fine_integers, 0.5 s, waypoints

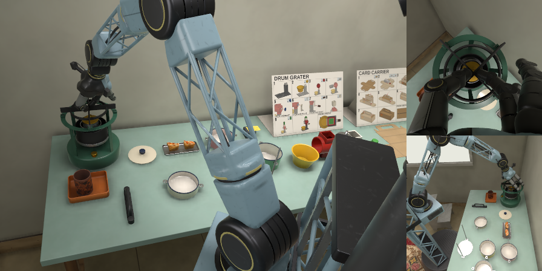R 784 -401 1028, 41 -17 -90, -20 -98 10, 8, tips 0 -18 175, 30 95 176, 0 14 178, -30 102 174. Base. Camera 100 450 1695, 20 -77 -60, -94 -32 10
78438,-40077,102755,29213,-2594,6495,839,0,-1752,17527,3034,9470,17615,0,1417,17790,-3034,10184,17406,0,0,0

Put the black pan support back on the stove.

78485,-40099,100822,29202,-2663,6502,0,0,-311,16953,3034,9513,17594,0,-958,16682,-3034,10791,16983,47,-59,0
